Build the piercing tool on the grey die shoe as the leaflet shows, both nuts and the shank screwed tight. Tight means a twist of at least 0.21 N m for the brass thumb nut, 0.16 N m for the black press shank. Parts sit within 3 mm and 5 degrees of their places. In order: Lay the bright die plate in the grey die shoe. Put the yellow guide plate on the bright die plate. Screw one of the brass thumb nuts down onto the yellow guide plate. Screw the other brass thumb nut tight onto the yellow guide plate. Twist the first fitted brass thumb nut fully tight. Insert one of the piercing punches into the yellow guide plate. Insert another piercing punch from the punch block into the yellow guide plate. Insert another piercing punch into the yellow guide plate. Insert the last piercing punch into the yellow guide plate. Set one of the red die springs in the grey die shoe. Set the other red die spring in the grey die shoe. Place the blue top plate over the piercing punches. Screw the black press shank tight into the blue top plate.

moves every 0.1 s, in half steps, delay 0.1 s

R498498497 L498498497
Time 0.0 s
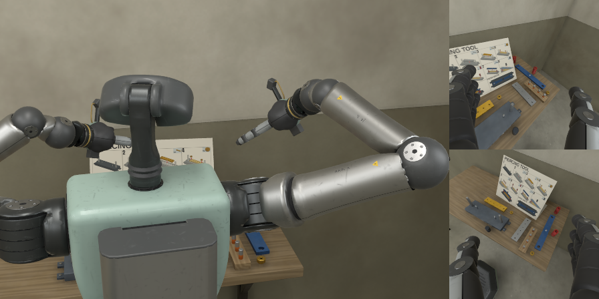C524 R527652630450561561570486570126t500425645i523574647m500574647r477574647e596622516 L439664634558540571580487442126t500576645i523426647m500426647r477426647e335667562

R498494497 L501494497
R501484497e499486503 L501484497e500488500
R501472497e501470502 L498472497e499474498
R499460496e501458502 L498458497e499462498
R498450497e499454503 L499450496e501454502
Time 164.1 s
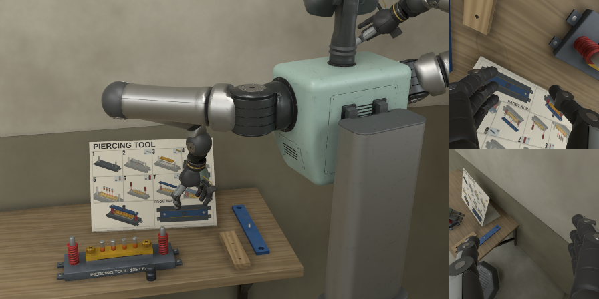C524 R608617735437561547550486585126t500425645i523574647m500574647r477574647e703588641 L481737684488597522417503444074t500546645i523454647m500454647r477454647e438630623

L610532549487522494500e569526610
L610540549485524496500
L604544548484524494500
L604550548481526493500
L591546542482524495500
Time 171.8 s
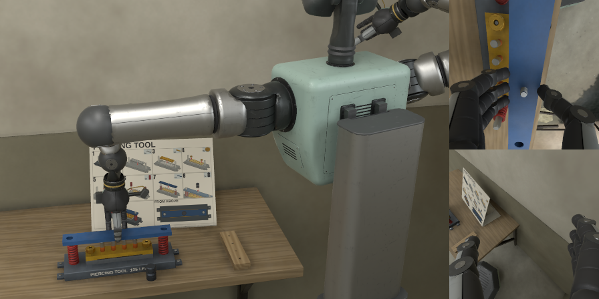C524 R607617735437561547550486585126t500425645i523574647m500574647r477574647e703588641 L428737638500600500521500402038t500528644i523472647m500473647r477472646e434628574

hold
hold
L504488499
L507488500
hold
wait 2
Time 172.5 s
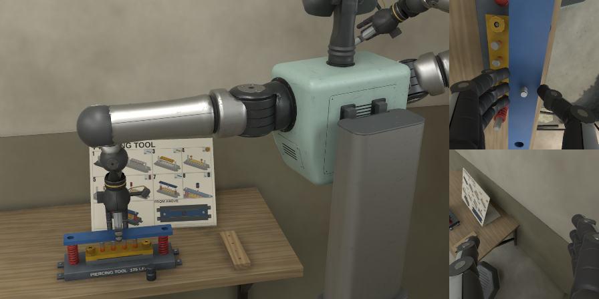C524 R607617735437561547550486585126t500425645i523574647m500574647r477574647e703588641 L429737638500600500521501402038t500528644i523472647m500473647r477472646e434628574

L502490511
L498492523
L496492537
L493492543500498500500
L492492546
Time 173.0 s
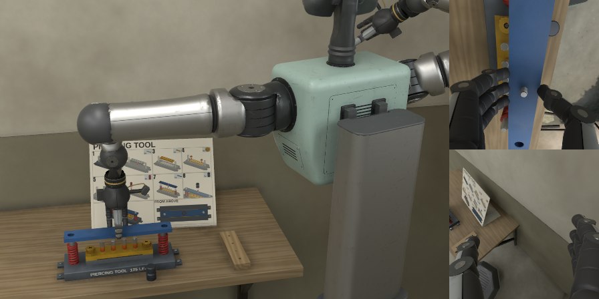C524 R607617734437561547550486585126t500425645i523574647m500574647r477574647e703588642 L428737644500600500521500402038t500528644i523472647m500473647r477472646e434628579

L493496541t500468486
L497500528500500500500
L500502514
L502500503
L503494498
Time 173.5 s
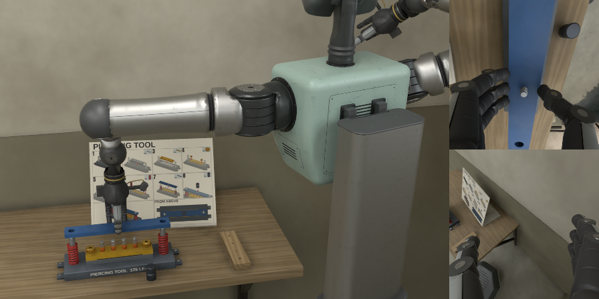C524 R607617735437561547550486585126t500425645i523574647m500574647r477574647e703588641 L426739652500600500521500402038t500528645i523472647m500473647r477472646e433630589

hold
hold
hold
L504494499e499494506
L503498498e498496511
L503500498
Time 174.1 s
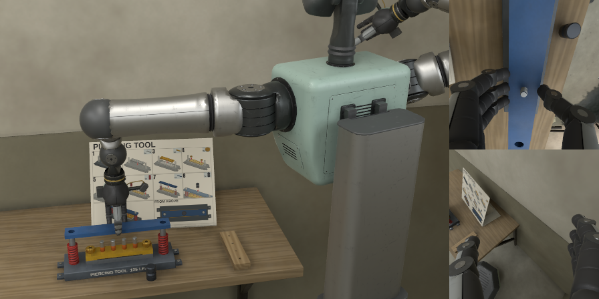C524 R607617735437561547550486585126t500425645i523574647m500574647r477574647e703588641 L426740652500600500522500402038t500528645i523472647m500473647r477472646e433630589

L502502499
L503502498
L503500498
L504502499
L504504499
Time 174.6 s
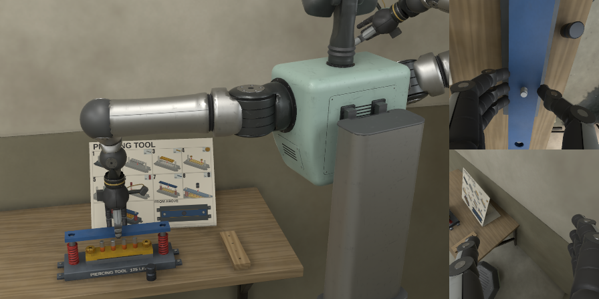C524 R607617735437561547550486585126t500425645i523574647m500574647r477574647e703588641 L426743652500600500521500402038t500528644i523472646m500473647r477472646e433630590

L504502499
L506500498
L504500499
L504502499
L504502499
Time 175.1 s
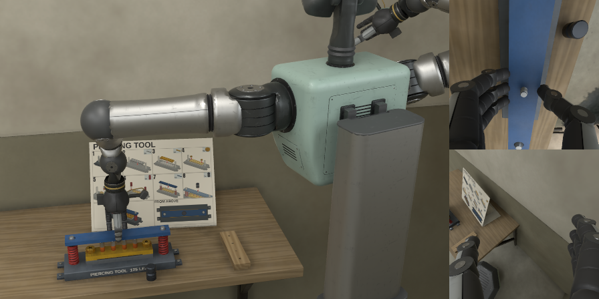C524 R607617735437561547550486585126t500425645i523574647m500574647r477574647e703588641 L426746652500600500521500402038t500528645i523472646m500473647r477472646e433631591

L504500499
L504496499
hold
hold
L504500499t500473491i500507499m500518495r500506499
Lt500491501i500492503m500502502r500491504
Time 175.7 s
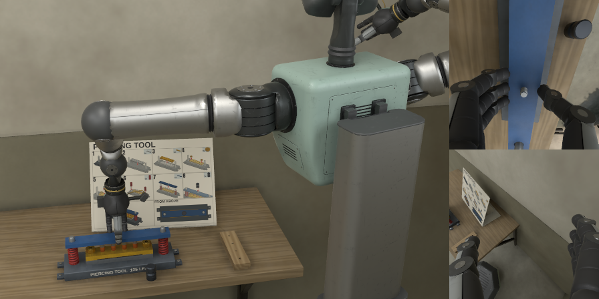C524 R607617734437561547550486585126t500425645i523574647m500574647r477574647e703588641 L426748652500600500521500402038t500528644i523472646m500473647r477472646e433632592

Lt500515506i500461502m500481504r500461502
L504500499t500541503i500436489m500461502r500436489
Lt500546499i500440484m500458498r500441484
Lt500537495i500459481r500459481
Lt500519495m500486496
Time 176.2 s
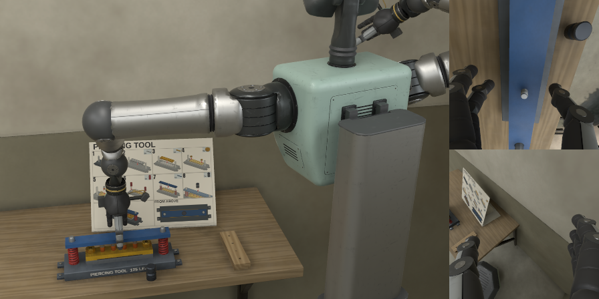C524 R607617735437561547550486585126t500425645i523574647m500574647r477574647e703588642 L426748652500600500521500402097t500555651i523418643m500440651r477418643e433632592

Lt500509497i500490492r500492493
Lt500505498i500495496r500496496
L502488499t500500499m500502500
L502468499t500495499m500506499
L507456496501512502500t500491499m500509499
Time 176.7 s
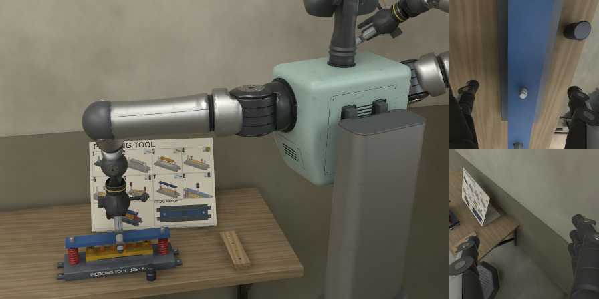C524 R607617734437561547550486585126t500425645i523574647m500574647r477574647e703588641 L426747652500600500521500402126t500574645i523397629m500427647r477402633e433632592

L515456487502530506500t500489499m500510499
L525458481502548511500t500490500m500510500
L532458476503562512500t500492500m500511500
L539464472502568513500t500494500m500512500e504486449
L547472466499570513500t500494500m500512500e506488455
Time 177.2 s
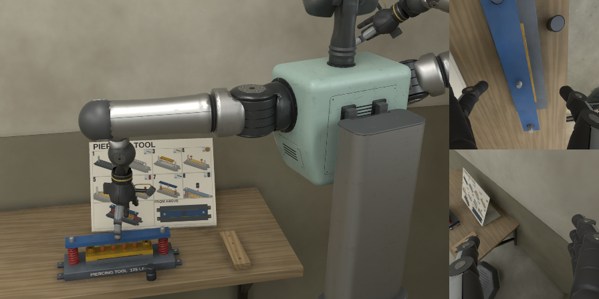C524 R607617735437561547550486585126t500425645i523574647m500574647r477574647e703588641 L431736649494600504488503401101t500561645i523397629m500442647r477402633e433628582

L559482458497572509500t500494500m500512500e508494454
L567494453494572506500t500493499m500511500
L565514454489572502500t500492499m500505500
L554540462488570496500t500491500m500504500
L538564474487562492500t500491500
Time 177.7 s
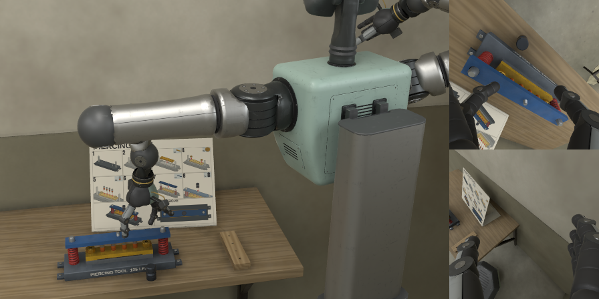C524 R607617734437561547550486585126t500425645i523574647m500574647r477574647e703588642 L446733638490599506429497430076t500552645i523397629m500458646r477402633e435627571

L519576485489550488500t500502500
L507570496492534488500t500494500i500502501m500516498r500497497
L502552496497516495500t500501500i500501500m500501500r500496496e496510537
L502532496499506498500t500497500e496504519
Lt500496500i500497497
